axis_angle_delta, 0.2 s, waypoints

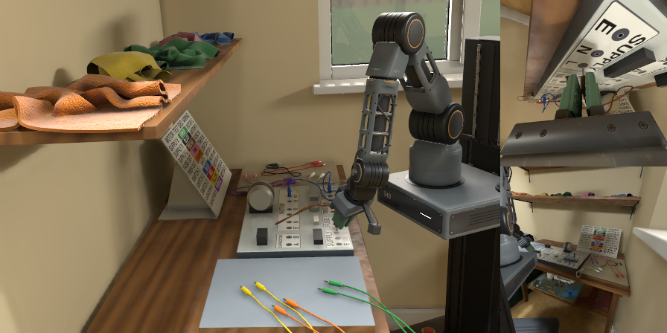R 360 5 78, 12 -54 -84, 96 26 -2, 10. Base. Camera 1025 1191 676, -32 -90 -31, -93 35 -6

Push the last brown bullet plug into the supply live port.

position: 0.0 0.0 -1.1; rotation: 0.45 -0.88 -0.11 0.1; gripper: 0.0
base: 0.0 0.0 0.0
